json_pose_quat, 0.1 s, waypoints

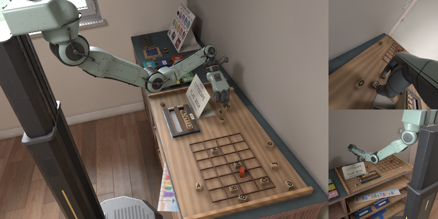R 708 137 934, 0 0 -100, 9 -100 0, 22, tips 19 28 149, 20 85 150, 8 52 89, -13 48 79. Base. Camera 280 -1024 1802, 9 81 -58, 98 -19 -12
{"arm": {"position": [0.708, 0.137, 0.934], "rotation": [0.001, -0.999, -0.045, 0.000], "gripper": 0.022, "thumb": [0.019, 0.028, 0.149], "index": [0.020, 0.085, 0.150], "middle": [0.008, 0.052, 0.089], "ring": [-0.013, 0.048, 0.079]}, "base": [0.000, 0.000, 0.000]}

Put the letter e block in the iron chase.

{"arm": {"position": [0.704, 0.133, 0.918], "rotation": [0.001, -1.000, -0.028, 0.000], "thumb": [0.019, 0.027, 0.149]}}
